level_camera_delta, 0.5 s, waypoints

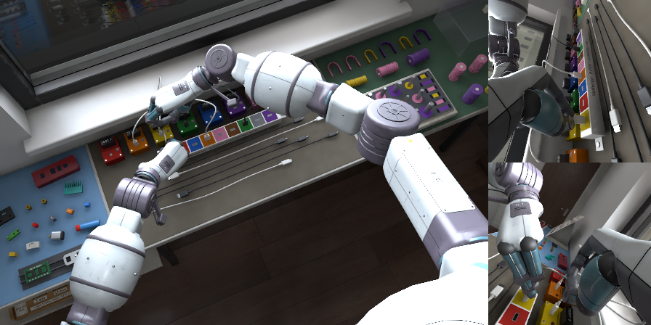R -236 1173 580, -44 88 -19, -81 -48 -34, 0, tips 24 50 134, 28 65 136, 9 56 79. L -224 1230 519, -29 77 57, -75 19 -63, 0, tips 17 -53 153, 24 -73 156, 9 -56 80. Base. Camera 1299, 0 93 37, 100 0 0

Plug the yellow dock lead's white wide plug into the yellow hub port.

R499499502t500500503i500500503m500500503 L499505500497500501501t505499500i502509497m500501502 B500500500
